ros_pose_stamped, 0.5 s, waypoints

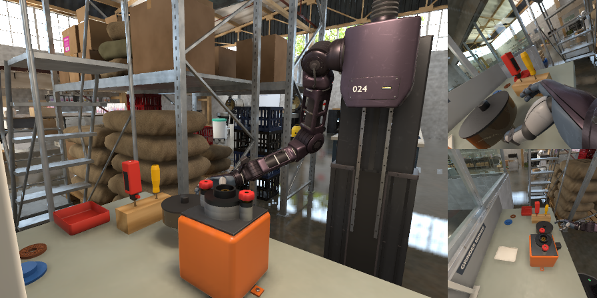R 328 -420 116, 92 17 -34, 18 -98 0, 66, tips 12 0 104, 20 79 106, 5 79 105, -8 34 55, -18 33 50. Base. Camera 900 92 409, -78 -60 -18, -61 79 0
pose: {position: {x: 0.3283, y: -0.4199, z: 0.1161}, orientation: {x: -0.815, y: -0.075, z: -0.572, w: 0.051}}
gripper: {position: 0.0660}
thumb: {thumb_x: 0.0123, thumb_y: 0.0001, thumb_z: 0.1044}
index: {index_x: 0.0200, index_y: 0.0787, index_z: 0.1058}
middle: {middle_x: 0.0054, middle_y: 0.0786, middle_z: 0.1054}
ring: {ring_x: -0.0080, ring_y: 0.0341, ring_z: 0.0550}
little: {little_x: -0.0177, little_y: 0.0332, little_z: 0.0501}
base: {forward: 0.0000, left: 0.0000, turn_left: 0.000}

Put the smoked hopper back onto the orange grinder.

pose: {position: {x: 0.3386, y: -0.4278, z: 0.0639}, orientation: {x: -0.815, y: -0.073, z: -0.573, w: 0.054}}
gripper: {position: 0.0657}
thumb: {thumb_x: 0.0123, thumb_y: 0.0004, thumb_z: 0.1044}
index: {index_x: 0.0200, index_y: 0.0789, index_z: 0.1058}
middle: {middle_x: 0.0053, middle_y: 0.0787, middle_z: 0.1054}
ring: {ring_x: -0.0081, ring_y: 0.0345, ring_z: 0.0543}
little: {little_x: -0.0175, little_y: 0.0333, little_z: 0.0502}
base: {forward: 0.0000, left: 0.0001, turn_left: 0.001}
